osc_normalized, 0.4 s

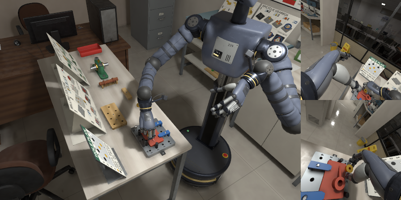R 611 -71 104, 1 -1 -100, 59 81 0, 22, tips 15 27 124, 24 64 125, 6 63 125, -10 43 56, -22 42 51. L 517 165 436, 46 -69 -56, -84 -55 -1, 96, tips 15 12 123, 21 -106 124, 4 -106 125, -13 -107 122, -28 -104 102. Camera 1145 386 995, -56 -48 -68, -68 74 3

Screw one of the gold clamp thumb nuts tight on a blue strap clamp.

[-0.373, 0.118, -0.001, -0.002, 0.004, 0.580, 0.84, 0.000, 0.000, 0.000, 0.000, 0.000, 0.000, 0.000, 0.000, 0.000, 0.000, 0.000, 0.000, 0.000, 0.000, 0.000, 0.000, 0.000, 0.000, 0.000, 0.000, 0.000, -1.00, 0.000, 0.000, 0.000, 0.000, 0.000, 0.000, 0.000, 0.000, 0.000, 0.000, 0.000, 0.000, 0.000, 0.000, 0.000]
